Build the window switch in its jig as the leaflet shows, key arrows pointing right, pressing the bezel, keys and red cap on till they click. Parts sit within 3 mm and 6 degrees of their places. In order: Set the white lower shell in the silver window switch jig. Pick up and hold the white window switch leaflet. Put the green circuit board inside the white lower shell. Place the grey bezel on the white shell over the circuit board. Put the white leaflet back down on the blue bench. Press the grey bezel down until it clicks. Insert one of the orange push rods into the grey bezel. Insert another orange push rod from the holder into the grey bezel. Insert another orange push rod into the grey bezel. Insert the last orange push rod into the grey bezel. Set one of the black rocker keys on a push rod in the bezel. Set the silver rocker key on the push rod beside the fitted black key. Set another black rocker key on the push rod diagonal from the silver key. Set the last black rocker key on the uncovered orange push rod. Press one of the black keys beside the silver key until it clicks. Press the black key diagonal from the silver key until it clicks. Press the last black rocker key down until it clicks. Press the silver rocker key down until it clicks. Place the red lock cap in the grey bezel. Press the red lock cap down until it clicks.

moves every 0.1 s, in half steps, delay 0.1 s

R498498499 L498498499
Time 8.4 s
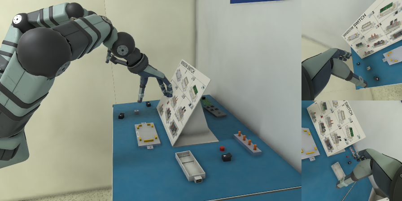C520 R498563436499600499587501550081t513490603i518589604m503590605r489590602e448512363 L460546526500600500413500450081t513510603i518411604m503411605r489410602e371504512

hold
L496500500i501500500r500509501
Lm501500500r500536496
Li502500500m502500500r502554473
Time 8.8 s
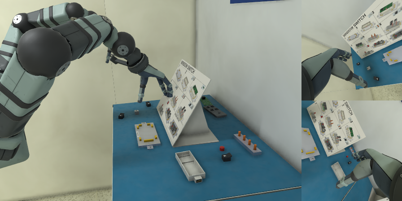C520 R498563436499600499587501550081t513490603i518589604m503590605r489590602e448512363 L460546526500600500413500450081t513510603i518411604m504411605r489423603e371504512

Lr502545457
Lr502521462
Lr501504480
hold
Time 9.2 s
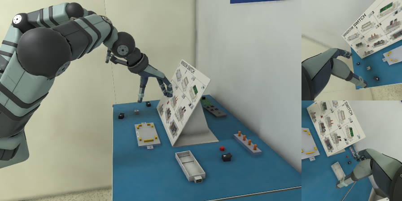C520 R498563436499600499587501550081t513490603i518589604m503590605r489590602e448512363 L460546526500600500413500450081t513511603i520411604m505411605r491467560e371504512

Lr500500496
Lr500499496 B501500495
Lr500499497 B504499483
R498500499 B508498466
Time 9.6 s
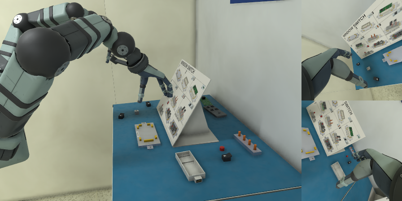C520 R499563434499600499588501548081t513490603i518589604m503590605r489590602e448512362 L462546524501600500412500452081t513511603i520411604m505411605r492466556e374504511

B512498451
B515497441
B516496435
B516496433
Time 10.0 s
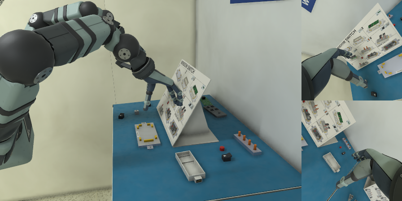C520 R505564411499600499595501532081t513490603i518589604m503590605r489590602e442512349 L485547506500600500405500468081t513511603i520411604m505411605r492466556e395504509

B515497437
B514497444
B511498456
B507499471
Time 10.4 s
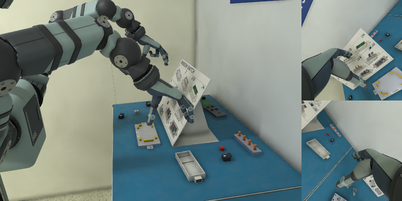C520 R507564387499600500599501515081t513490603i518589604m503590605r489590602e435512337 L503546484500600500401500484081t513511603i520411604m505411605r492466556e415504503

B503500487
hold
hold
hold
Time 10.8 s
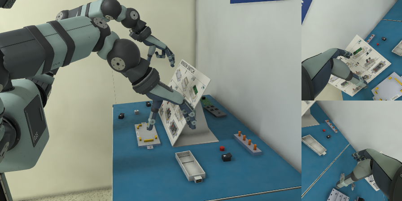C520 R507563385499600500599501513081t513490603i518589604m503590605r489590602e433512336 L505546482500600500401500486081t513511603i520411604m505411605r492466556e417503502

hold
hold
L503514488t500497501i500503501m500503500
L505530474t500494502i500506502
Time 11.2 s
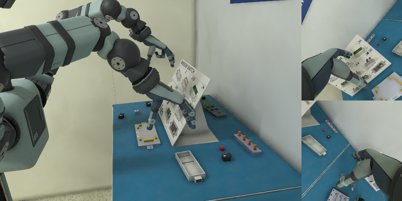C520 R507564385499600500599501513081t513490603i518589604m503590605r489590602e433512336 L506548481500600500401500486081t513510603i520412604m505411605r492466556e418504502

L511550457500498500500t500477504i499514503m500512501r500500498
L518566442t500499500i500501500m500502500r500501500
L523576434500498500500r500500501
L524580432500498500500t500510498r500500501
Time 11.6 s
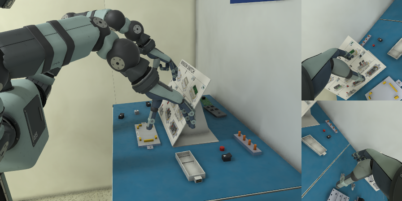C520 R507563385499600500599501513081t513490603i518589604m503590605r489590602e433512336 L509559471500600500401500485069t513499606i519419606m505418606r492467555e423506499

L522582432500496500500
L519580434m500499500
L521578434498498498500
L523580434
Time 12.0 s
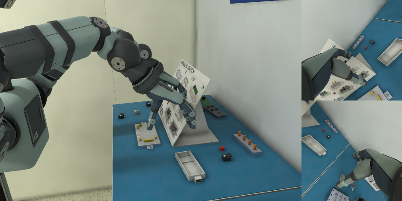C520 R507564385499600500599501513081t513490603i518589604m503590605r489590602e433512336 L515577456500600500401500483080t513507604i520415605m505415605r492466556e434512490

L521580434500498500500
L521580434500496500500
L521576434
L519572438500498500500
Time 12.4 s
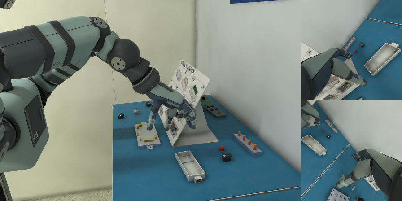C520 R507564384499600500599501513081t513490603i518589604m503590605r489590602e433512336 L521597439500600500402500481080t513507604i520415605m505414605r492466556e445525473

L518562450
L513550459
L509534473
L504522482498498498500
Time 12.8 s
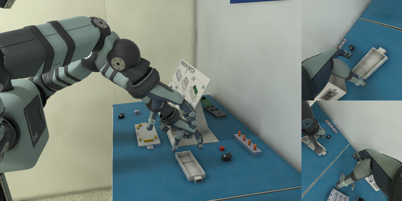C520 R507564384499600500599501513081t513490603i518589604m503590605r489590602e433512336 L525608430499600500402499480080t513507604i520415605m505414605r492466556e448534464

L501510492
L498502498500500500500
hold
hold
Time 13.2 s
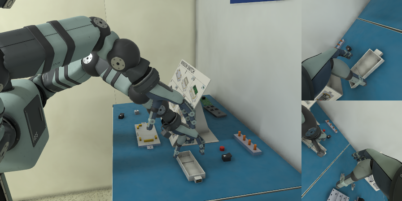C520 R507564385499600500599501513081t513490603i518589604m503590605r489590602e433512336 L525610428500600500402500480080t513507604i520415605m505414605r492466556e449537460

hold
hold
L495498506
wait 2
L496498504
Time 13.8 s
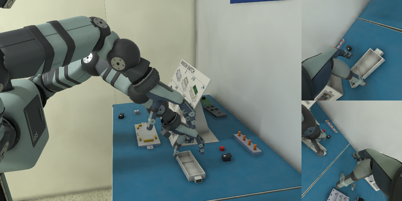C520 R507564385499600500599501513081t513490603i518589604m503590605r489590602e433512336 L525610429500600500402500480080t513507604i520415605m505414605r492466556e449537461

hold
L498498502
L498504502
L500516502
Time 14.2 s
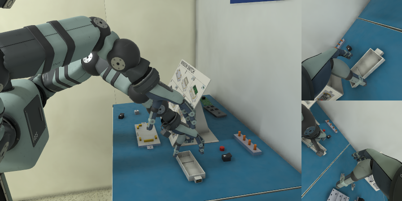C520 R507564385499600500599501513081t513490603i518589604m503590605r489590602e433512336 L525610429500600500402500480080t513507604i520415605m505414605r492466556e449537461

L502528504
L502534504
L500534502
L498528502500498498500
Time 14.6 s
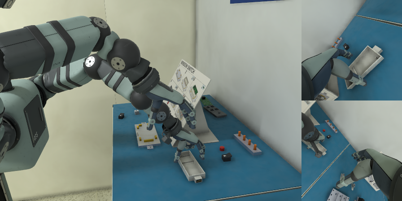C520 R507564385499600500599501513081t513490603i518589604m503590605r489590602e433512336 L526617429499600500402499480080t513507604i520415605m505414605r492466556e450540461

L496520502
hold
L498500502
Lt500499500i500501500m500501500
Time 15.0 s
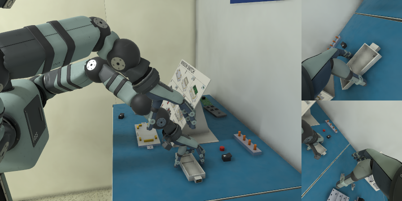C520 R507564385499600500599501513081t513490603i518589604m503590605r489590602e433512336 L526620429500600500402500479080t513507604i520415605m505414605r492466556e451543460

Lt500495500i500505500m500504500
Lt500495500i500505500m500505500
Lt500495500i500505500m500505500
Lt500496500i500505500m500505500
Lt500495500i500505500m500505500
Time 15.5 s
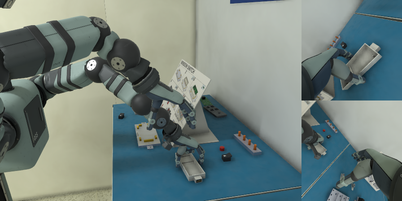C520 R507564385499600500599501513081t513490603i518589604m503590605r489590602e433512336 L526620429500600500402500479067t513501605i520422605m505420605r492466556e451543460

Lt500495500i500505500m500505500
Lt500495500i500505500m500505500
Lt500495500i500505500m500505500
Lt500495500i500505500m500505500
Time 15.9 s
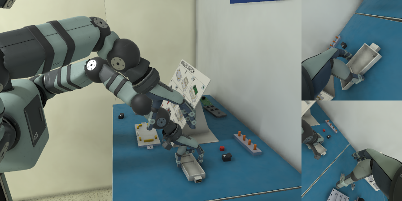C520 R507564385499600500599501513081t513490603i518589604m503590605r489590602e433512336 L526620429500600500402500479055t513495605i520428605m505427605r492466556e451543460

Lt500499500i500501500m500505500
Lm500501500
Lt500493500i500503500m500502500r500500499
Lt500486499i500506500m500505499r500500497
Lt501481498i500509499m500508498
hold
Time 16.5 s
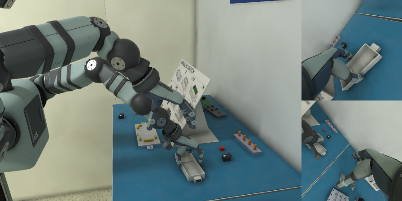C520 R507564385499600500599501513081t513490603i518589604m503590605r489590602e433512336 L526620429500600500402500479052t513493604i520429605m505429605r492466554e451543460

Lt501482498i499511499m500510498r500500498
Lr500500498
Lr500500498
hold
L498482502t501481498i499510500r500500498e502502504
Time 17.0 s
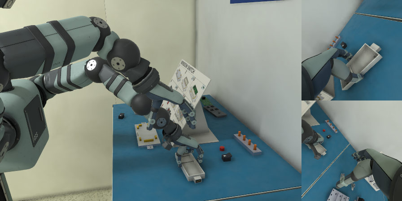C520 R507564385499600500599501513081t513490603i518589604m503590605r489590602e433512336 L526620429500600500402500479051t513493604i520430605m506429605r492466551e451543460

L496464504e497488506
L489446509500502500500e492468515
L478434514500508500500i499510499r500499498e487450529
L476446517500520500500
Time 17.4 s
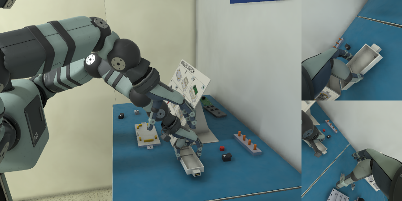C520 R507564384499600500599501513081t513490603i518589604m503590605r489590602e433512336 L524610430500600500402500482051t513493604i520430606m506429605r492466549e449536464

L478470516500530500500
L480486516498536500500
L478492516498538502500t502481498r500499499
L474492517500538500500
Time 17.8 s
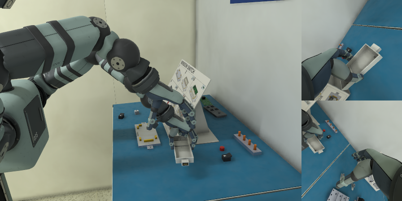C520 R507564385499600500599501513081t513490603i518589604m503590605r489590602e433512336 L520606433500600500400500504051t513493604i520430605m506429605r492465548e448530474

L472494517500538500500
L472496519500538500500
L472498521500538500500
L472498521498538500500
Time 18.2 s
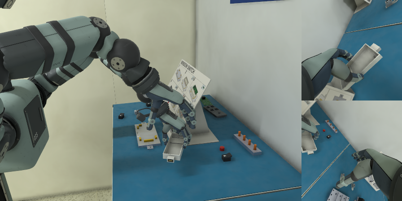C520 R507564384499600500599501513081t513490603i518589604m503590605r489590602e433512336 L514605437500600500407500536051t513493604i520430605m505430605r492464547e445525489

L472498519498538500500
L470498519500538500500
L470500521500538502500
L472500521500540502500
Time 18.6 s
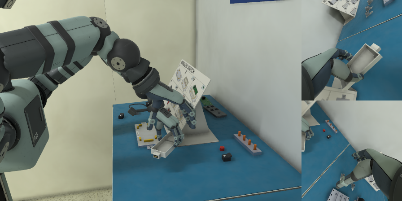C520 R507564385499600500599501513081t513490603i518589604m503590605r489590602e433512336 L508605441500600500421500561051t513493604i520430605m505430605r492464547e442525499

L474498521500538500500
L474498521500538500500e494510534
L476498521500538500500
L477498524500538500500
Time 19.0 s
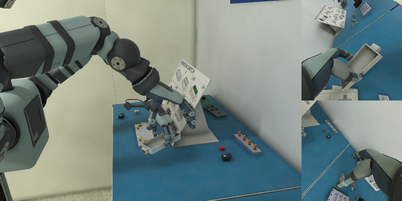C520 R507563385499600500599501513081t513490603i518589604m503590605r489590602e433512336 L503605445500600500439500579051t513493604i520430605m505430605r492464547e440526504

L477498524500538500500
L477498524500538500500
L479498524500538500500
L481500526500538500500
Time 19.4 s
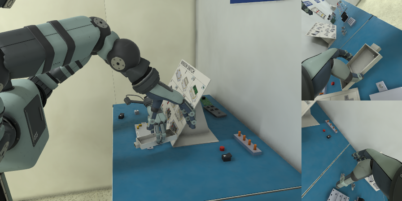C520 R507564385499600500599501513081t513490603i518589604m503590605r489590602e433512336 L498605451500600500468500595051t513493604i520430605m505430605r492464547e438526510

L481500526498538502500
L481500528500538502500t500481498m499509499r500499500
L483498530500538500500
L483498530500538500500
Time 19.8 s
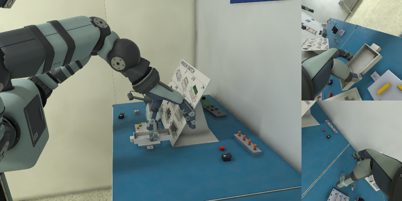C520 R507564385499600500599501513081t513490603i518589604m503590605r489590602e433512336 L495605457500600500497500600051t513493604i520430605m505430605r492464547e438527510

L484498532500538500500
L486498533500538500500
L486500535500538500500
L488500535500536500500
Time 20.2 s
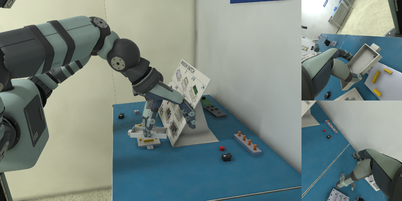C520 R507564385499600500599501513081t513490603i518589604m503590605r489590602e433512336 L492605463500600500523500597051t512493604i519430605m505430605r492463547e439527509

L490498535500536500500
L490498537500538500500
L490500537500538500500
L492500537500538500500
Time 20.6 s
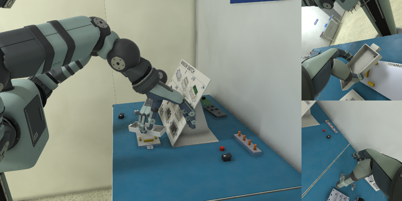C520 R507564385499600500599501513081t513490603i518589604m503590605r489590602e433512336 L490605471500600499549500587051t512493604i519430605m505430605r492463547e440527507

L494500538502538500500
L494498538502538500500
L492498537500538500500
L492500537500538500500
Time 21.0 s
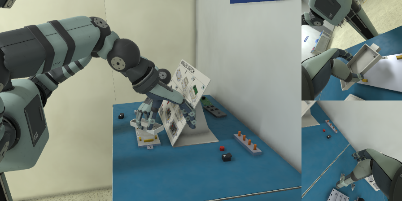C520 R507564385499600500599501513081t513490603i518589604m503590605r489590602e433512336 L489605480500600500575500566051t512493604i519430605m505430605r492463547e443528501

L492500537500538500500
L494502536500538500500
L495504532500538500500
L495510526500536500500
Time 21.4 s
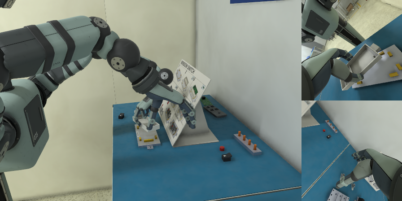C520 R507563385499600500599501513081t513490603i518589604m503590605r489590602e433512336 L488606487500600500589500545051t512493604i519430605m505429605r492463547e445529498

L494516517500536500500
L495518511500532500500
L497518506500524500500
L498516504500518500500
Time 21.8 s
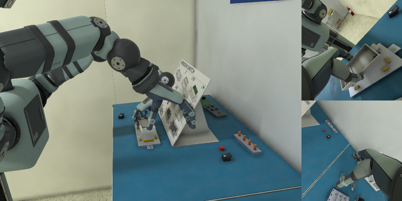C520 R507564385499600500599501513081t513490603i518589604m503590605r489590602e433512336 L488609491500600500598500521051t512493604i519430605m505429605r492463547e447531492

L496510502500514500500
L496504500
hold
L498500502
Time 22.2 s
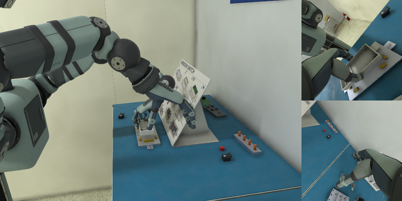C520 R507564385499600500599501513081t513490603i518589604m503590605r489590602e433512336 L488612491500600500599500513051t512493604i519430605m505429605r492463547e448532489

hold
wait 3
L496500498
hold
hold
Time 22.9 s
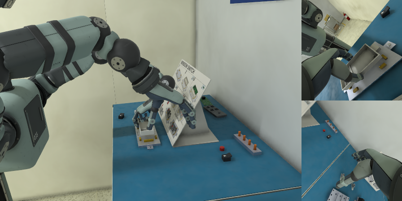C520 R507564385499600500599501513081t513490603i518589604m503590605r489590602e433512336 L488612491500600500599500513051t512493604i519430605m505429605r492463547e449532489

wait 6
L498500500
L500504500502500498500
L500508500
L500508500502500498500
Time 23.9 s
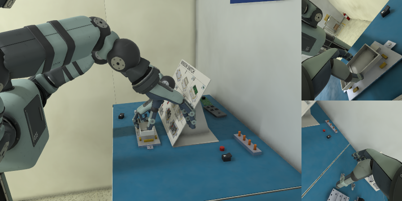C520 R507564385499600500599501513081t513490603i518589604m503590605r489590602e433512336 L488612491500600500599500514051t512493604i519430605m505429605r492463547e449533489

L500508500
L500510500
L498510502
L498510502
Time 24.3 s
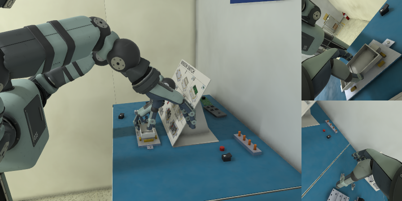C520 R507564385499600500599501513081t513490603i518589604m503590605r489590602e433512336 L488615490501600501599499514051t512493604i519430605m505429605r492463547e449534488

L496510500
L496510500
L498510502
L498506502
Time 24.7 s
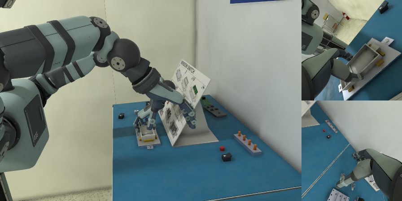C520 R507564385499600500599501513081t513490603i518589604m503590605r489590602e433512336 L488618491501600501599499514051t512493604i519430605m505429605r492463547e450536488

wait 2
L498500500t500490500i500505500m500504500
Lt501500500i500500501m500501500
Lt500501500i500499500m500499500
hold
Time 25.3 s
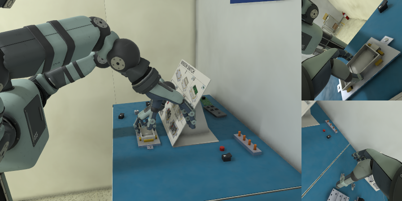C520 R507563385499600500599501513081t513490603i518589604m503590605r489590602e433512336 L488618491501600501599499514053t513494605i520429606m505429606r492463547e450536488

Lt500501500i500499500m500499500
Li500499500m500499500
Lt500505500i500495500m500494500
Lt500506500i500493500m500493500r500501504
hold
Lt500502500r500501504
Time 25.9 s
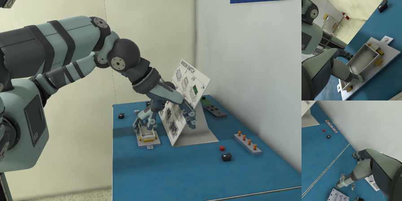C520 R507564385499600500599501513081t513490603i518589604m503590605r489590602e433512336 L489618491501600501599499514067t513501605i520421606m505421606r492464550e450536488

R496490502t500503501i500497501m500497500r500497500 L496488500r500501504
R496478502t500507501i500493501m500493500r500493500 L496472500r500501504
R496464502t500510501i500490501m500490500r500490500 L498446502r500501504
R496456502t500511500i500490500m500489500r500489500 L498420502
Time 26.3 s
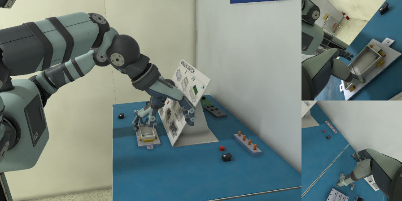C520 R507559385499600500599501513074t513496605i518582606m503583605r490583602e432511337 L488612491501600501599499513068t513501605i520421606m505421605r492466554e449532488

R496458502t500511500i500490500m500489500r500489500 L498402502
R498466500t500511500i500490500m500489500r500489500 L498396502m501500500
R498480500t500511500i500489500m500489500r500489500 L498394500
Rt500506500i500498500m500499500r500495500 L498394500
